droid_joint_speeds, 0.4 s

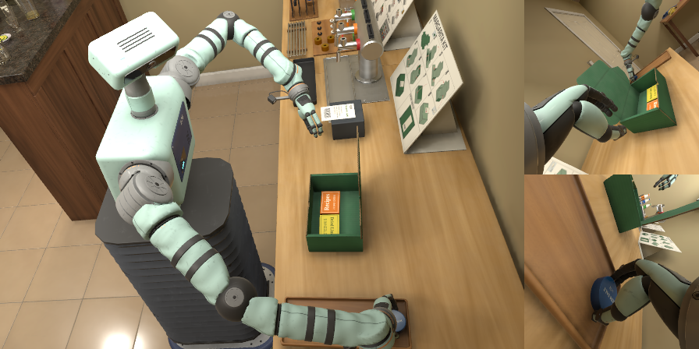R joints 49 51 -37 44 134 -77 -95, 592 -379 17, 39 3 -92, 2 100 4, 54, tips 11 4 104, 17 71 105, 3 70 105. L joints 55 84 -64 122 123 -17 -39, 438 163 171, 21 -38 -90, -40 81 -43, 28, tips 13 -20 104, 18 -60 105, 3 -60 105. Torso joints 257. Base. Camera 490 -917 1116, -15 69 -71, 98 4 -18

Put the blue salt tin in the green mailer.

[-0.02, 0.06, 0.00, 0.12, -0.01, 0.01, 0.07, 0.55, 0.003, 0.057, -0.009, 0.000, -0.030, -0.005, 0.000, -0.023, -0.005, -0.01, 0.01, 0.01, 0.01, 0.00, 0.00, -0.01, 0.65, 0.000, 0.000, 0.000, 0.000, 0.000, 0.000, 0.000, 0.000, 0.000, 0.000, 0.000, 0.000, 0.000]
